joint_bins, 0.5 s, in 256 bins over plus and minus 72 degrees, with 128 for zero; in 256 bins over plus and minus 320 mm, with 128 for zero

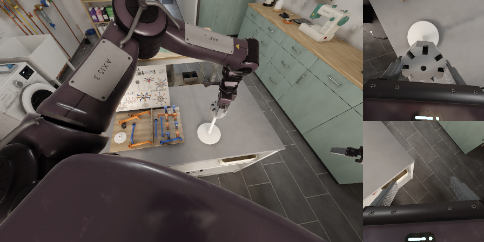R joints 26 119 -32 129 -51 -9 123, 431 -467 1223, 51 -23 -83, -12 -97 20, 110. L joints 110 0 -121 72 -66 28 -100, 541 -10 1140, 0 0 -100, 99 13 0, 80. Torso joints 913. Base. Head 22 57. Camera 121 22 1611, 50 20 -84, 37 -93 0

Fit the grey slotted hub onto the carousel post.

128 128 128 128 128 128 128 255 123 127 126 126 131 125 128 212 128 128 128 128 128 128
